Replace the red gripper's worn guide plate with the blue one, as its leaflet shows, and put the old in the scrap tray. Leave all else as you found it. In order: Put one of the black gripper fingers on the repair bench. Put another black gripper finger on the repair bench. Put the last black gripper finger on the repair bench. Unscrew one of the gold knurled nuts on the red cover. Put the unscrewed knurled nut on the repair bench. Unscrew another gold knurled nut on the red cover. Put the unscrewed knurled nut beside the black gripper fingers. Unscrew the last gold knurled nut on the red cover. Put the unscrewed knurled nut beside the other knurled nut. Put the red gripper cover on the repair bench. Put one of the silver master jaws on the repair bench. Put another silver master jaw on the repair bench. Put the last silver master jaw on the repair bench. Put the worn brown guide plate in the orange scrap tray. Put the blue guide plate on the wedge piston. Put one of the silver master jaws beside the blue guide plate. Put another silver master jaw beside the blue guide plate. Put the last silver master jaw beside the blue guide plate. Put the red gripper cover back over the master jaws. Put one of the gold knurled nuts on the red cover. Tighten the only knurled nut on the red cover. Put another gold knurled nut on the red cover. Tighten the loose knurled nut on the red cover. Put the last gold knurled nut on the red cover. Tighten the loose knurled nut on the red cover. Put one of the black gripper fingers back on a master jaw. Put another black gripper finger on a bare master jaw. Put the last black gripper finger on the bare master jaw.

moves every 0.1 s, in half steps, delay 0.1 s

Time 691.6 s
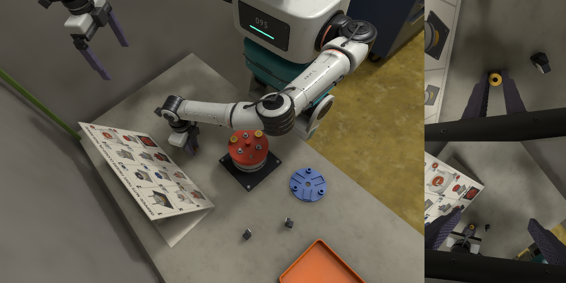C559 R409629401500600500523500597128e437590465 L450715366500600500538500593023e520634343

hold
hold
L502500499500500500514
L502500499500500500510
L500500500
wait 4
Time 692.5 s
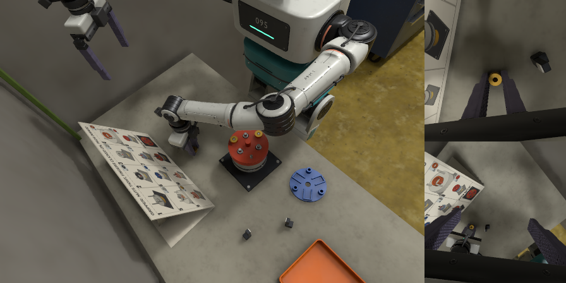C559 R409629401500600500523500597128e437590465 L451715366500600500538500593023e520634343

hold
L500492500
L500476500
L502456499500518500500
L506436498500552500500
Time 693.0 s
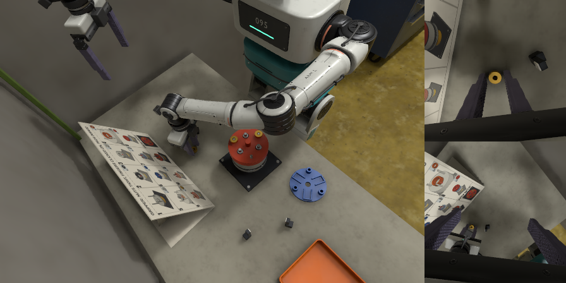C559 R409629401500600500523500597128e437590465 L451711366500600500540500592033e521632343

L516428498500574500500
L528428497500584500500
L540434493500586500500
L547438491500586500500
L554444492499586498500
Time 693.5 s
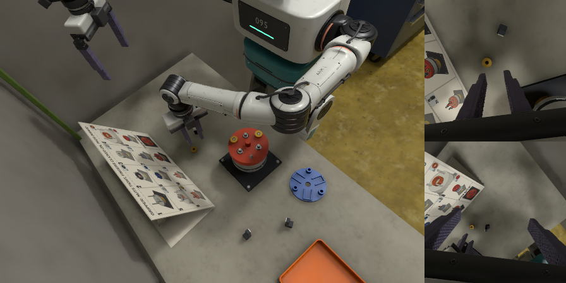C559 R409629401500600500523500597128e437590465 L458692365499600500591501541033e527623338

L559450490499586498500
L564456491501586498500
L568460490501586498500
L570466490499586498500
L572470489499586498500e553488475
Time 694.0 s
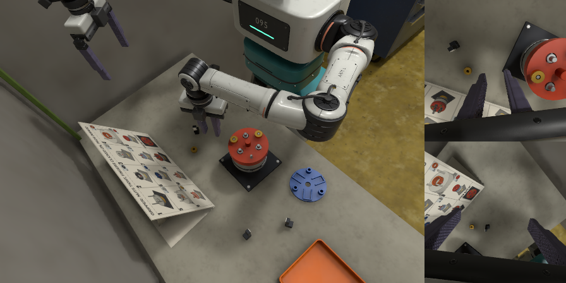C559 R409629401500600500523500597128e437590465 L475679363499600500592501460033e541619329

L574474488499586498500
L574480488499586498500
L575484488501586498500
L577490487501586496500
L578500489499586498500
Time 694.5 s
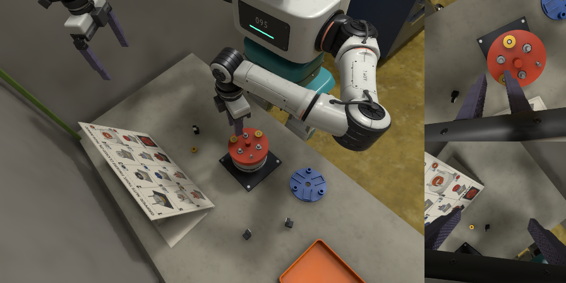C559 R409629401500600500523500597128e437590465 L496673360499600500532500405033e558618322

L576510490499586498500e567516486
L558522491499572498500
L532536496499550498500
L514538498501528498500
L504530499501512498500
